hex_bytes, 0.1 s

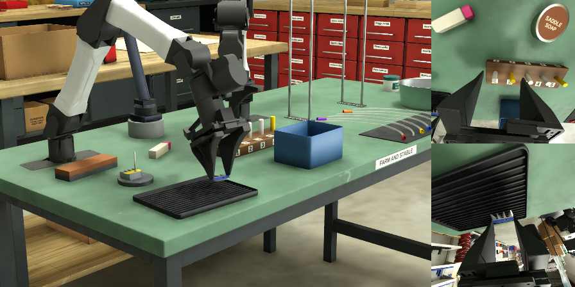R 0 444 1440, 29 87 -39, 80 0 60, 41. L 5 382 1780, -2 100 4, 77 -1 64, 75. Camera 490, 0 26 97, 100 1 0

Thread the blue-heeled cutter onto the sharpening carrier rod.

86777D7067E87E57EA83D8007FF800800800800000
